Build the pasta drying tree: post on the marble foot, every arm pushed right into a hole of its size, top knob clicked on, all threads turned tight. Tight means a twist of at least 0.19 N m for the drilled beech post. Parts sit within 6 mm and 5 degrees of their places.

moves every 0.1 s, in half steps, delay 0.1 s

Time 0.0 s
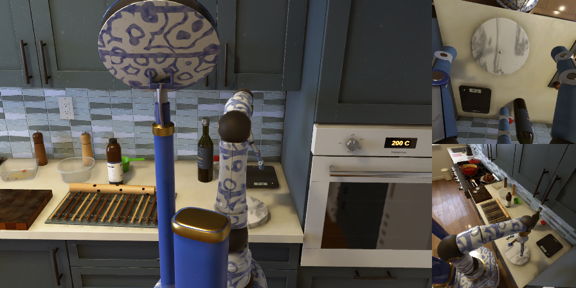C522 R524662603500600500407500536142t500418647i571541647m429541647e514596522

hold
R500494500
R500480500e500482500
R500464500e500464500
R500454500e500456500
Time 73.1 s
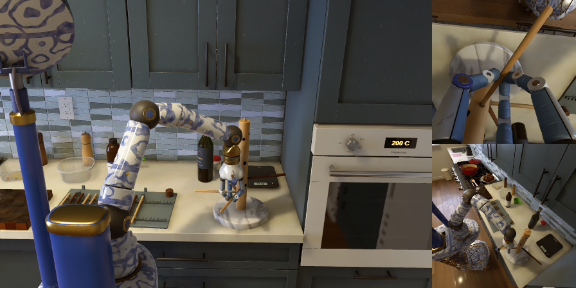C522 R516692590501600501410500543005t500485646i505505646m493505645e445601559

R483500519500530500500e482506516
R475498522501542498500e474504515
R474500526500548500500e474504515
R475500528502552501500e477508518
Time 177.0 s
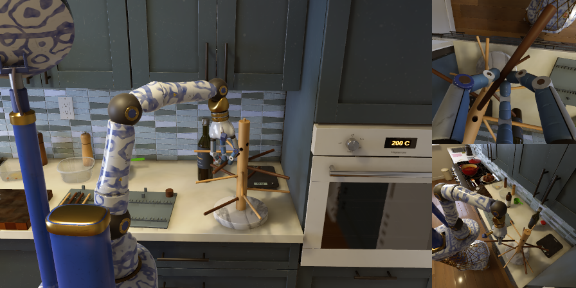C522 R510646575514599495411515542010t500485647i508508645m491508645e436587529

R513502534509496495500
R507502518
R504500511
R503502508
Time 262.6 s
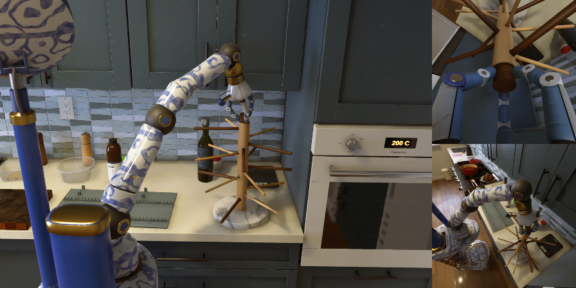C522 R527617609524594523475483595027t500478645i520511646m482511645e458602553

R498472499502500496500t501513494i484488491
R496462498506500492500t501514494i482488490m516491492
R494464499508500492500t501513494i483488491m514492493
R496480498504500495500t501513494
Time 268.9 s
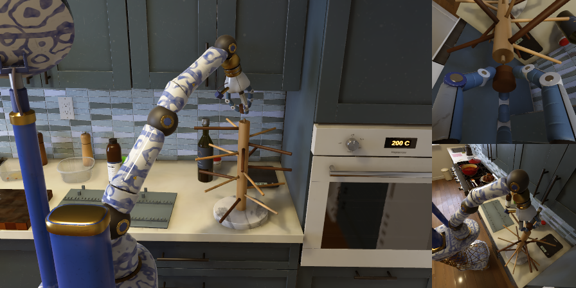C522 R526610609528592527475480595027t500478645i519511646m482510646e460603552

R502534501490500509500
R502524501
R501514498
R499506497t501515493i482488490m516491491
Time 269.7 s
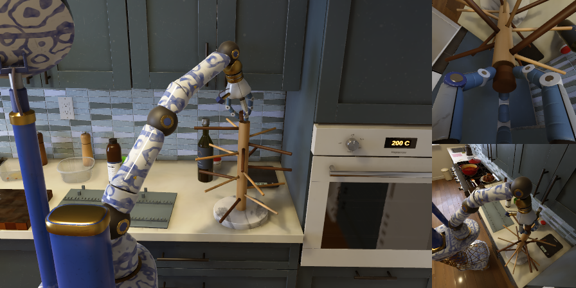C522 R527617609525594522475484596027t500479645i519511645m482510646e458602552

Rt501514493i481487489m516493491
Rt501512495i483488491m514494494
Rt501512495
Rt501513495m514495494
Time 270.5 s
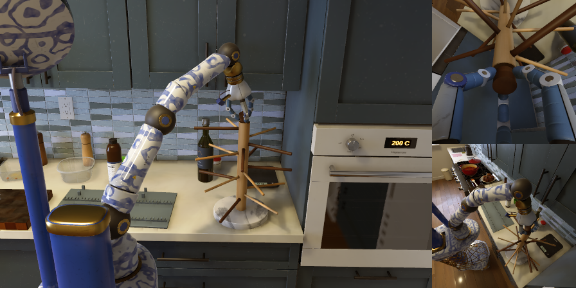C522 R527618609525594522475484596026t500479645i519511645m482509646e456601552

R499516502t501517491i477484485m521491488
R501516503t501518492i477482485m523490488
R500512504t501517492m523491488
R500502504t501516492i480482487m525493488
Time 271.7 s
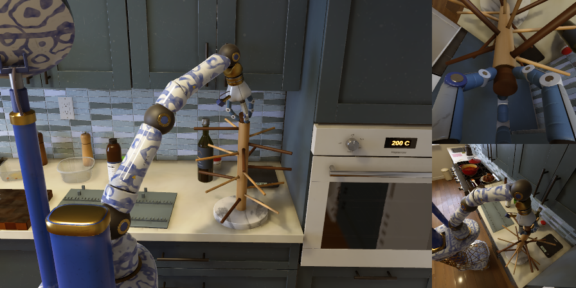C522 R527619609524595522476484596026t500480645i519511645m481508646e456601552

R499514502t501517491i478483485m525495487
R499516502t501517492i479483487
hold
R500508504i478485487m525488485
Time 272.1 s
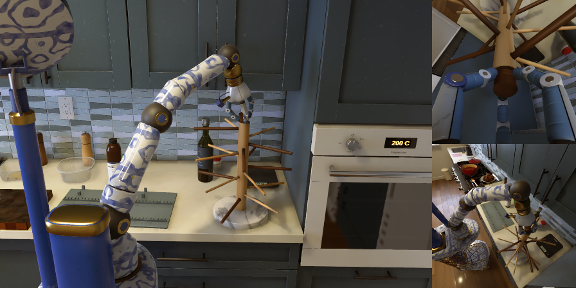C522 R527620609525594522475484596026t500481644i517512644m480509646e455600551

R500498504
R500494504
hold
R499496502t500517491m524491486
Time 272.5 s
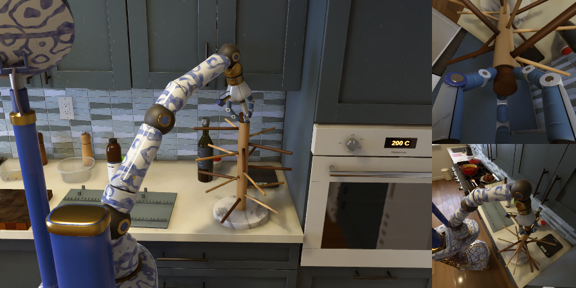C522 R527619609524595522475484596026t500480645i518511645m481507645e457602552

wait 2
Rt500509496i487492494m513495494
Rt500500501i499500500m500499500
Rt500499500i501500500m499500500
Rt500499500i501501500m499501500
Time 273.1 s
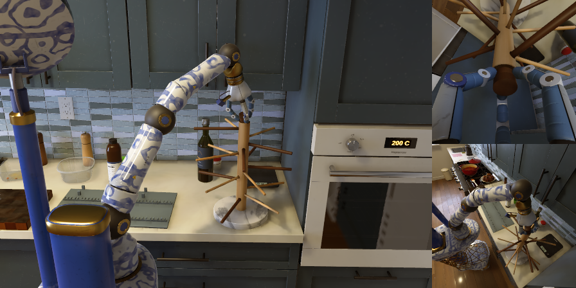C522 R527619609524595522475484596028t500478646i519512646m480507646e457602552

Rt500499499i501501499m499502499
Rt500498499i502501499m498502499
Ri502501500
Rt500498500
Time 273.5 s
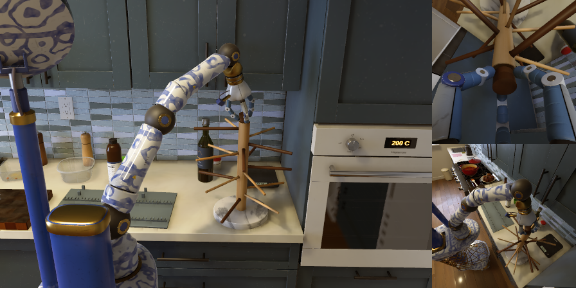C522 R527619609524594522475484596033t500476645i521513645m478509645e457602552

Rt500499500
Rt500498501i502501501m498503501
Rt500498501i502501501m498504501
Rt500498501i502501501m498504501
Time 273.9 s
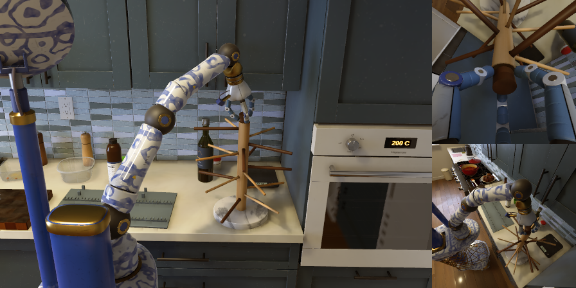C522 R527619609524594522475484596037t500474645i523514646m476511645e457602552

Rt500498501
R498496499
R497490497i501500500
R497488497t500504500i496497500m504499500
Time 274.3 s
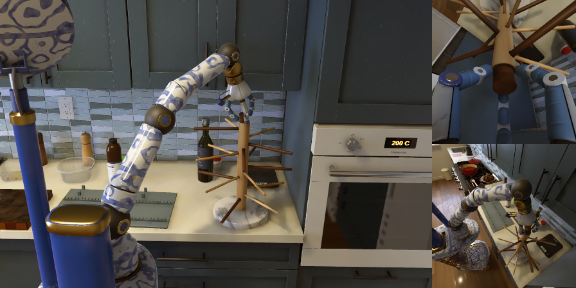C522 R527618609524594522475484596041t500472646i524514646m475513646e457602552

hold
Rt500505500
Rt500504500i496498500m503498500
Rt500505500i496498500m503498500
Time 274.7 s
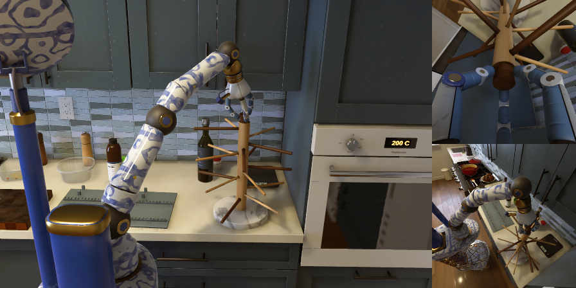C522 R526617609524594522475484596033t500476647i521512647m478513646e458602552

Rt500501499i498498499m502499499
Rt500504498i495496497m505497498
hold
hold
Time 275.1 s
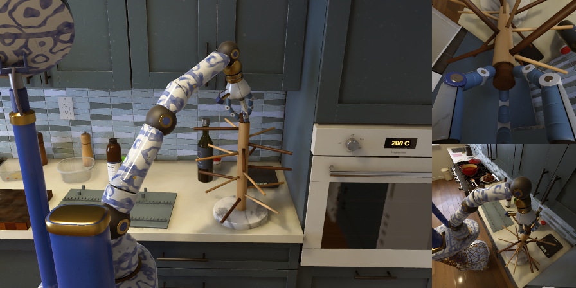C522 R526617609524594522475484596031t500477646i520511646m479512646e458602552

R501498503i495498498
R503500503
R506502502
hold
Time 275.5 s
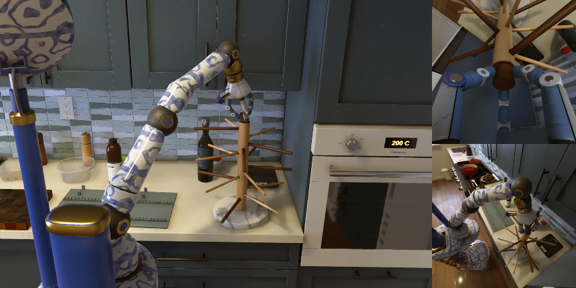C522 R527617609524595522475484596031t500477646i520511646m479512646e459603553

hold
hold
R503502503
R505504504
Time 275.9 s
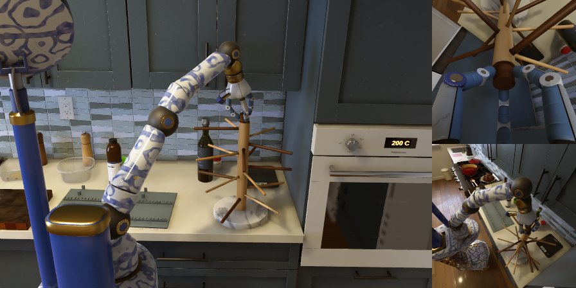C522 R527617609524595522475484596031t500477646i520511646m479512646e460604553

R505506504
R505506504
hold
Rt500503499i496497499m503499499
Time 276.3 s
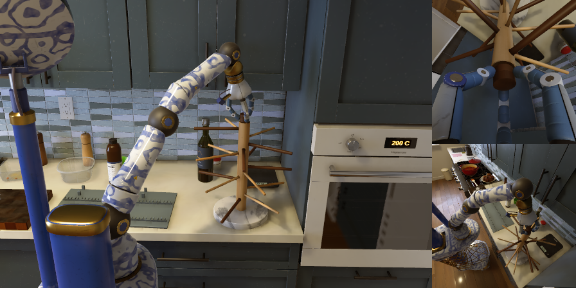C522 R527618610524595522475484596031t500477646i520512646m480511646e459604553

Ri495496498
Rt500504499m504499499
Rt500506497i491494496m507497497
Rt500515493i481488490m517491491
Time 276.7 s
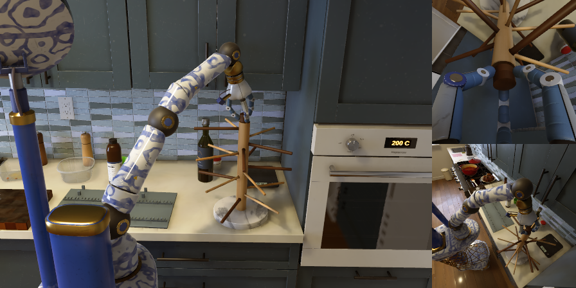C522 R527618610524595522475484596031t500477646i520512646m480511646e459604553

Rt500524487i470482480m528485482
R504504500t500527485i466480476m530483479
R504508500i466481476
R504510500
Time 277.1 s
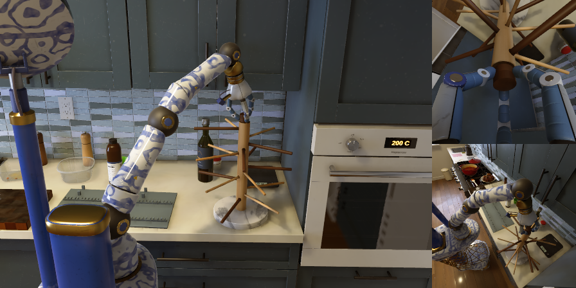C522 R527618610524595522475484596027t500479645i520511646m482511645e459603553

R504512502m529484480
hold
Rt500525487i468480478
hold
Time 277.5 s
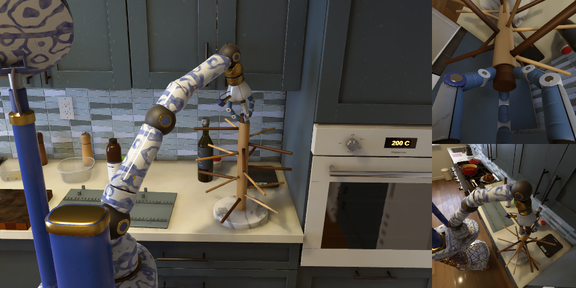C522 R527619610524594522475484596027t500479645i519511645m482510645e458602552

hold
R505508504
R505510504
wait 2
R503502503
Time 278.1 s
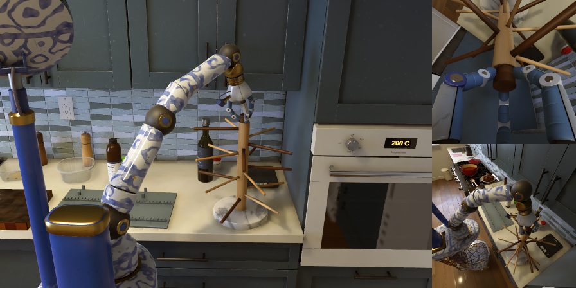C522 R527619610524594522475484596027t500479645i519512645m482510645e458602552

R501494503
R502494501
Ri468480477m530485480
hold
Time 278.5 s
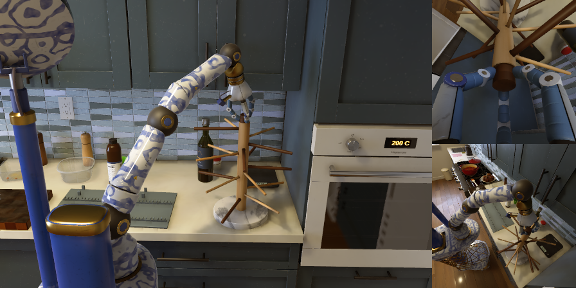C522 R528619610524595522476484596027t500479645i519510645m482510645e459603553

hold
R502496501
R502500501t500520490i474484484m524489486
Rt500507497i490494496m509496496
Rt500499500i500500501m499500500
Rt500499500i501500500m499500500
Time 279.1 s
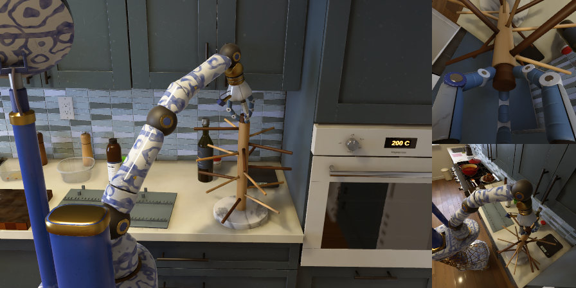C522 R527619610524595522475484596028t500478646i520511646m481511645e458603553

Rt500499500i502501500m499501500
Rt500499500i502501500m499501500
Rt500495500i505503500m496503500
Rt500493500i506504501m495503500
Rt500495500i507505501m495503500
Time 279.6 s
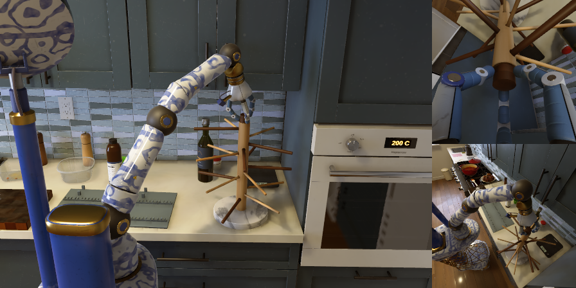C522 R528619610524594522475484596036t500473646i523512645m478513646e458603553

Ri507505502m497502501
R498498499i507505502
R494478493t500500501i501501501m499501501
R488460482498498499500i498499500
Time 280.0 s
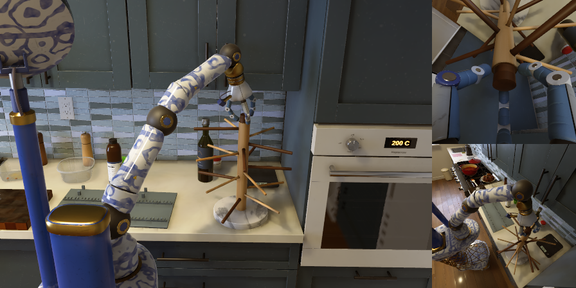C522 R528618610524595522475484596048t500469646i529517647m474515646e459603553

R486464461491484496500
R485476443483470493500
R484488432477456488500
R486500431471448485500
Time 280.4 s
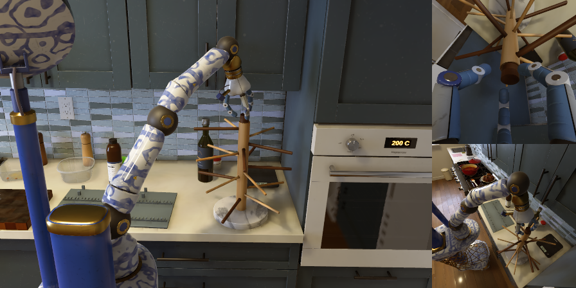C522 R525612600525595518460493591046t500469647i527516647m473515647e454598547

R489510436467446486500
R490518443467444486500
R493528451468444484500
R493536456468444484500
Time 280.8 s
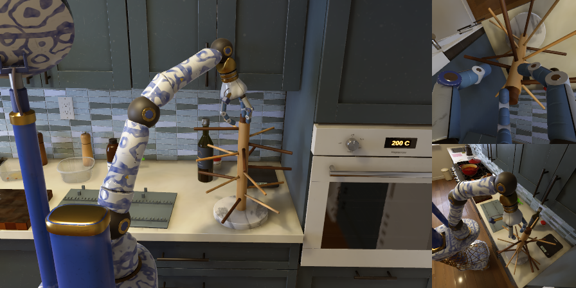C522 R523615587530595509427517566046t500469647i527516647m473515647e442590537

R492544464468444484500
R493552471470444485500
R495566472470446485500
R494578473471448485500
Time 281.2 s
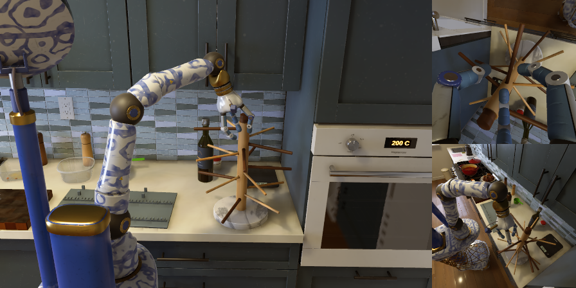C522 R522625579540592502411538525046t500469647i527516647m473515647e434586526

R499590473480464491500
R503596473491484496500
R514586482496496498500
R516562494500502500500
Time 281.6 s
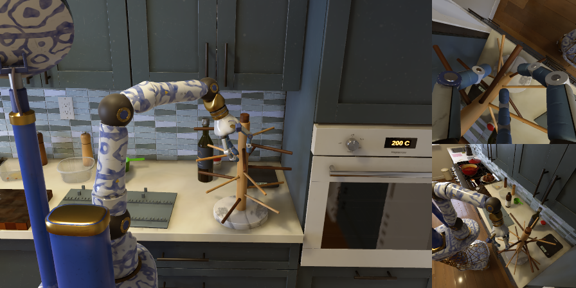C522 R522644573545589500411545500046t500469647i527516647m473515647e431585521

R487536505501516507500
R454514511502532516500
R437500519503546523500
R442496523506550527500
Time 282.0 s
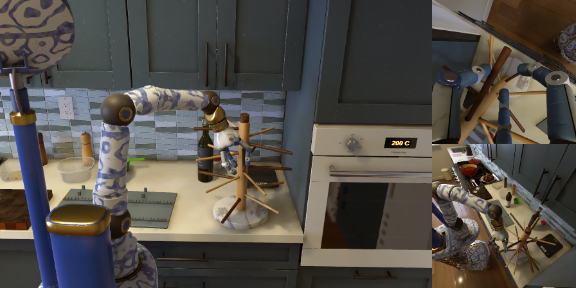C522 R517651574538592494409538515046t500469647i527516647m473515647e432585525

R464496517505534518500
R486498507501512507500
hold
hold
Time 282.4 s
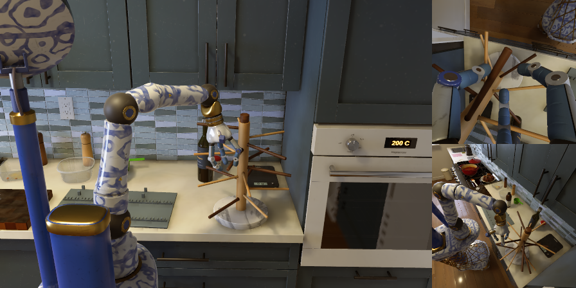C522 R510651577527596490410529533046t500469647i527516647m473515647e433586528

R478496516507524514500
R455494533513546525500
R449494543518554530500
R453494547522556529500
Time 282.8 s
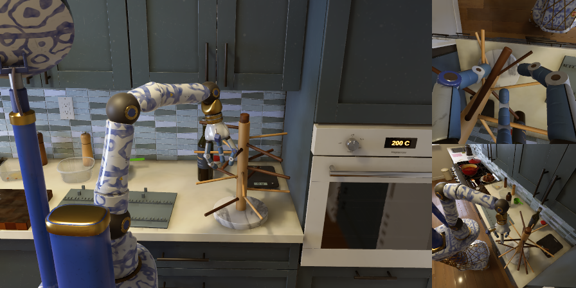C522 R504650582514599492417516553046t500469647i527516647m473515647e435587532

R459494550525556528500
R463496554528556525500
R468494558530556522500
R473494558531556518500
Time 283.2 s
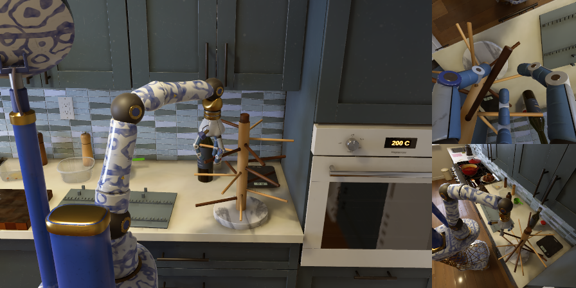C522 R494649595494599511450487586046t500469647i527516647m473515647e436588533

R480494561533556514500
R487496564535556511500
R494496565532556507500
R498496565529556504500
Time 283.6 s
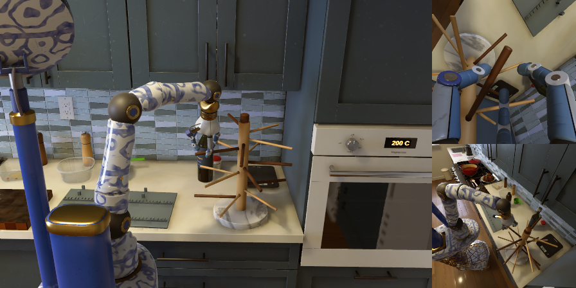C522 R491649607495594533485467593046t500469647i527516647m473515647e434586530

R504496565524556500500
R513498567516558498500
R519498567510558498500e491508535
R525498568505556498500e491514555
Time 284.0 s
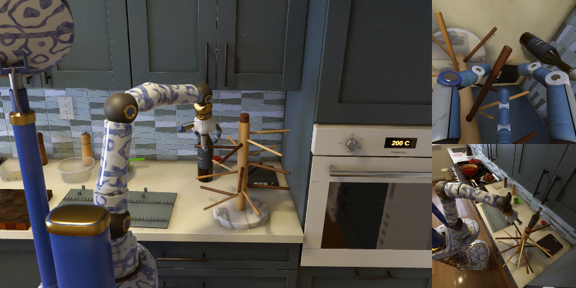C522 R493648621511589544523455586046t500469647i527516647m473515647e432587533

R533496565503556497500
R537498560501556498500
R539498552501550498500t500500499
R535498539501542498500
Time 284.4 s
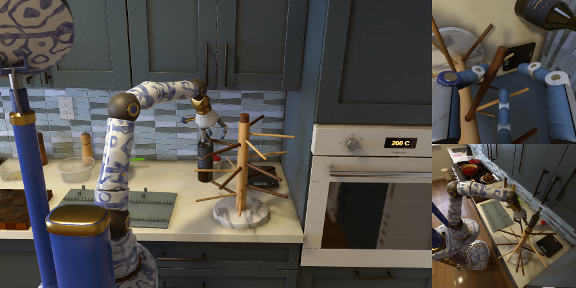C522 R501648634528589536555454570046t500469647i527516647m473515647e432593549

R530498526503534499500
R522498519503524499500
R514498513501516498500t500501500
R508498508501510498500
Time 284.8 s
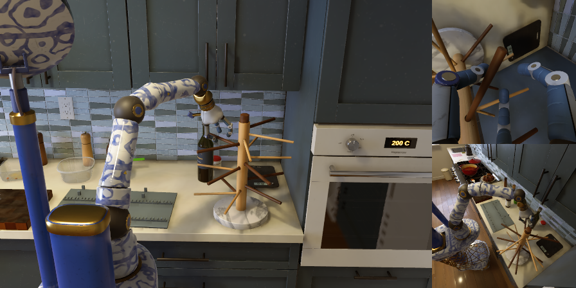C522 R507648640536589529570454555047t500468646i527516647m473515647e433597558

R499494497
R493492491t500502500
R492494492
hold
